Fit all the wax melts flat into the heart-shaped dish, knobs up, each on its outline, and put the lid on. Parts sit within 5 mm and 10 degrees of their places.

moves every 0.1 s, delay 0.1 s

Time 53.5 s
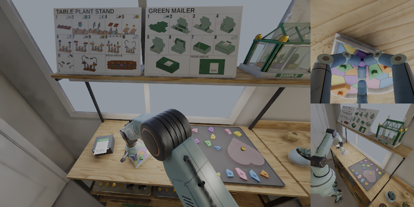C535 R463674340500600500442500582009t500487632i511506632m489506632e506552292

Rt500503498i494497496m507497496
Rt500501499i498499499m502499499
Rt500499500i501501500m499500500
R500500499t500497500i503502500m497502500
R500496499t500495500i504503500m496503500
R501490500t500489501i509506500m491506500
R506478499t500492501i508504501
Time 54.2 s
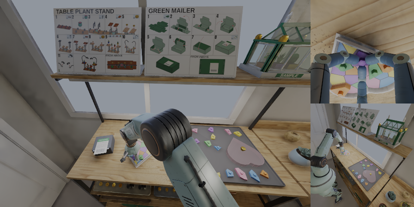C535 R463672339500600500442500582021t500481632i515509632m484509632e507551292

R514470497500501500500m495503501
R530474494500502500500i502501501
R545483490500503500500
R558492488500503500500
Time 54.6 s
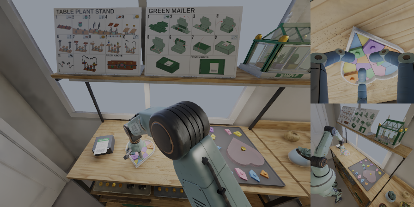C535 R475662337500600501444499583032t500476633i521512633m479512633e516540287

R567497486499504499500
R571500485499504499500
R573500484500504500500
R573500484500504500500
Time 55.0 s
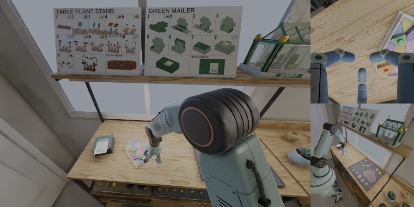C535 R506661331499600501449499586032t500476633i521512633m479512633e531530283

R571500485500504499500
R571500485499505499500
R572500485499505499500
R573501485500504499500
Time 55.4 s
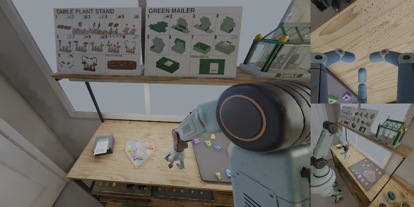C535 R537661324499600500456499590032t500476633i521512633m479512633e547524279

R572501485500504499500
R572500485500504499500
R571500486499504499500
R570502486499504498500
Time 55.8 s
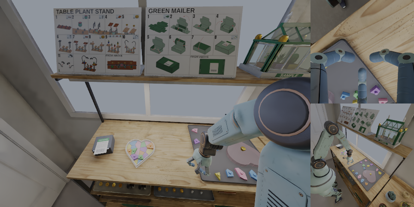C535 R569661318499600500461499592032t500476633i521512633m479512633e561522276

R564505487500504498500
R551511490500503499500
R536516493499502499500
R521514497
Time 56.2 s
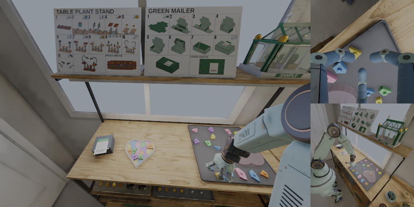C535 R591666313499600500465500594032t500476633i521512633m479512633e573526278

R509509500
R502504500
hold
hold
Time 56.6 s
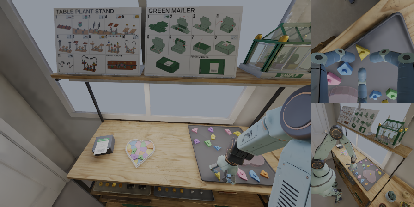C535 R593668313500600500466500594032t500476633i521512633m479512633e575527279

R500503499t500506500i495497500m504497500
R500507498
R500511498t500505500m505497500
R499513498500501500500t500504500i495497500m505498500
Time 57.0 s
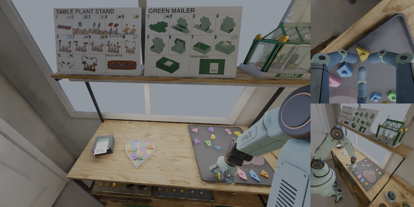C535 R593671313500600500466500594022t500482633i516510633m483510633e575529281

R499512499i495497500m505498500
R500509500t500503500i495497500m505497500
Rt500504500i495497500m505497500
R500501500t500504500i500500499m500500499
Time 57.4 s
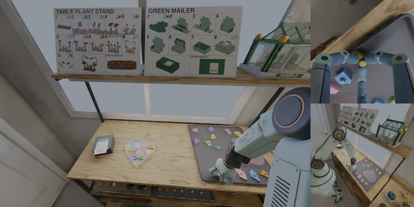C535 R593674312500600500466500594012t500485633i512506633m488507633e577531284

Rt500505500i500501500m499501500
Rt500501499i496499498m504498498
Rt500502498i492495496m508496496
Rt500504496i489493493m511494493
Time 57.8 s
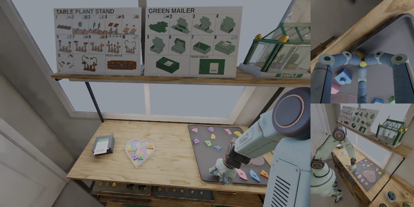C535 R593674312500600500466500594010t500488633i511506633m488506632e577531284

Rt500505496
Ri490496494
R500500500m510496494
R500496500
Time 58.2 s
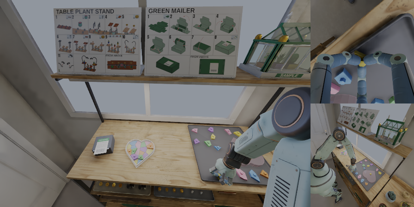C535 R593674312500600500466500594009t500488632i511505632m488506632e577531284

R499489500
R495477501500499500500
R487468502
R472469505500498500500
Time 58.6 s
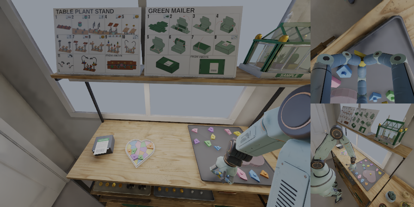C535 R590665313500600500466500594009t500488632i511506632m488506632e572525277

R457476507500496500500
R443488510500495500500
R435496512500495501500
R431500512500495501500
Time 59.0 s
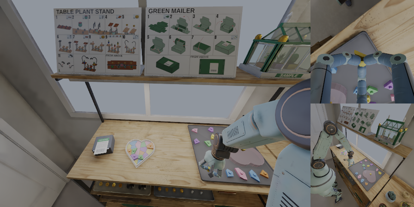C535 R567659317501600500459500591009t500488632i511506632m488506632e559521273

R431500512500495501500
R429501512500494501500
R430501512500494501500
R430501512500495501500
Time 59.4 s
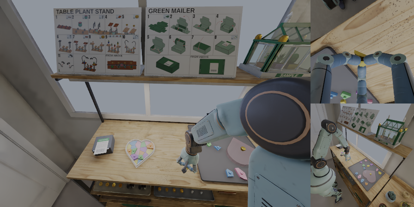C535 R537659321501600500452501588009t500488632i511506632m488506632e546522276

R430500512500495501500
R430501512500495501500
R430501513500495502500
R430501513500494502500
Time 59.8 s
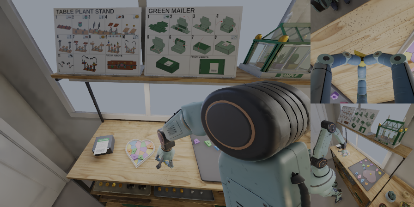C535 R506659326501600500446501584009t500488632i511506632m488506632e532527280

R430501512500494501500
R433505512500495501500
R438509511501495501500
R450516509501496501500i490496493m511497494
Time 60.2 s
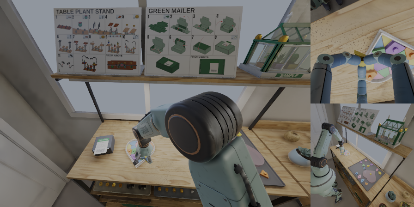C535 R477660331501600500439501579009t500488632i511506632m488506632e517536284

R465521506500497501500
R481517504
R492510502
R498504501m507494495
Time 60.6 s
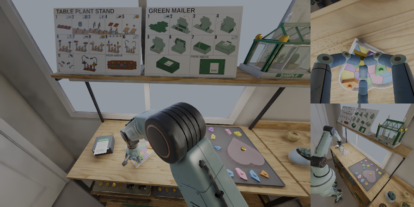C535 R467667332501600500437501578008t500487632i510507632m491508632e510543287

R500502500
hold
hold
hold
R500502500i492494494m507494494
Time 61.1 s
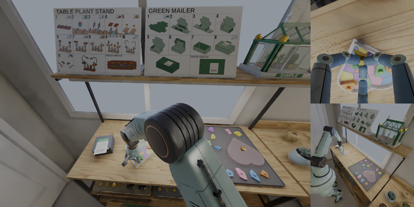C535 R467668332500600500437500578008t500487632i510507632m490508632e509544287

R500504500500501500500
R500505500500502500500
R500505500
R500505500
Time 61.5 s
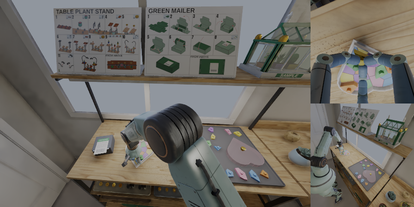C535 R467670332500600500438500579008t500487632i510506632m490507632e509545288

R500505500
R500505500
R500505500i493494494m507493494
R500505500
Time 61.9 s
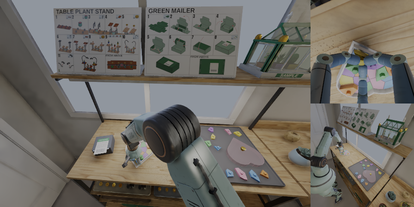C535 R467672332500600500438500579008t500487632i510506632m490507632e508546288

R500505499
R500504500
R501504500
R501503500
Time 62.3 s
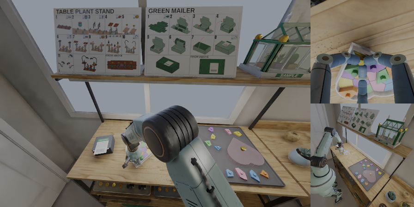C535 R467674332500600500438500579008t500486632i510506632m490507632e508547289

Ri493493495m506493495
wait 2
Rt500503498i496497498m503496498
R500500500t500501500i500501500m501500500
Rt500498500i502501500m498501500
R500500500t500496500i504502500m496502500
